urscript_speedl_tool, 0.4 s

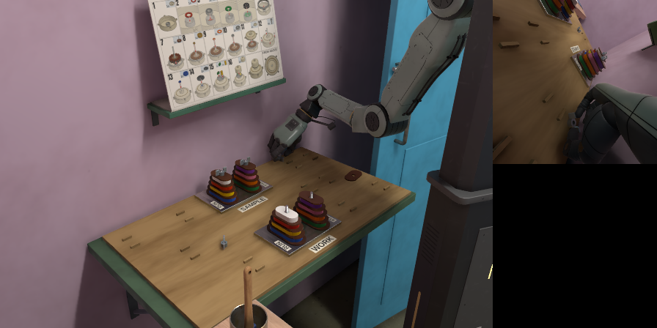R 112 756 1499, -27 92 28, -71 0 -71, 13, tips 23 33 129, 24 80 131, 8 52 89, -13 48 80. Base. Camera 777, -1 46 89, 100 2 0

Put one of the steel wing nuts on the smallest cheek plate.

speedl(in_tool([0.009, 0.004, 0.021, 0.00, 0.00, 0.00]), a=5)
rq_move(244)
set_thumb([0.000, 0.010, 0.000])
set_index([0.002, -0.016, 0.000])
set_middle([0.000, 0.000, 0.000])
set_ring([0.000, 0.000, 0.000])
set_base([0.000, 0.000, 0.000])
